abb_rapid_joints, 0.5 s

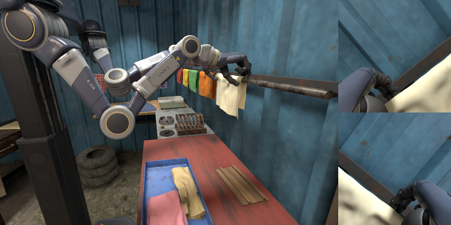R joints 6 38 -19 91 3 -56 9, 677 -117 1222, 55 7 -83, 82 12 56, 22, tips 15 27 124, 24 64 126, 6 64 125, -10 40 66, -21 39 59. L joints -54 59 68 89 -16 -48 -41, 675 79 1221, 55 -7 -83, -82 11 -56, 22, tips 15 -27 124, 24 -65 126, 6 -63 125, -10 -40 67, -21 -39 60. Torso joints 766. Base. Camera 359 -689 1290, 8 95 -29, 99 -10 -5
T_ROB_R: MoveAbsJ [6.0,38.1,-18.9,90.5,3.1,-55.7,9.2], vmax, fine, tool0;
T_ROB_R: g_MoveTo 22.2;
T_ROB_R: Set_thumb [15.4,27.0,124.1];
T_ROB_R: Set_index [24.0,64.2,126.0];
T_ROB_R: Set_middle [6.3,64.1,125.0];
T_ROB_R: Set_ring [-9.7,40.2,66.3];
T_ROB_R: Set_little [-21.3,38.5,59.5];
T_ROB_L: MoveAbsJ [-53.8,58.9,67.7,89.1,-16.0,-48.3,-40.9], vmax, fine, tool0;
T_ROB_L: g_MoveTo 21.7;
T_ROB_L: Set_thumb [15.3,-27.5,124.1];
T_ROB_L: Set_index [23.9,-65.0,125.9];
T_ROB_L: Set_middle [6.5,-63.4,125.4];
T_ROB_L: Set_ring [-9.8,-40.2,66.5];
T_ROB_L: Set_little [-21.3,-39.2,60.1];
Set_torso [766.4];
Set_base [0.0,0.0,0.0];

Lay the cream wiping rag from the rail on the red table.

T_ROB_R: MoveAbsJ [6.1,38.0,-18.9,90.8,3.1,-55.9,9.2], vmax, fine, tool0;
T_ROB_R: g_MoveTo 2.6;
T_ROB_R: Set_thumb [15.5,32.9,124.1];
T_ROB_R: Set_index [23.4,61.3,124.9];
T_ROB_R: Set_middle [6.4,55.9,125.1];
T_ROB_R: Set_ring [-9.7,39.6,65.8];
T_ROB_R: Set_little [-21.1,38.4,59.4];
T_ROB_L: MoveAbsJ [-54.0,58.9,67.8,89.5,-16.0,-48.5,-40.9], vmax, fine, tool0;
T_ROB_L: g_MoveTo 2.0;
T_ROB_L: Set_thumb [15.4,-34.4,124.3];
T_ROB_L: Set_index [23.4,-59.3,125.5];
T_ROB_L: Set_middle [6.7,-57.1,125.1];
T_ROB_L: Set_ring [-9.9,-40.2,66.6];
T_ROB_L: Set_little [-21.2,-39.4,59.4];
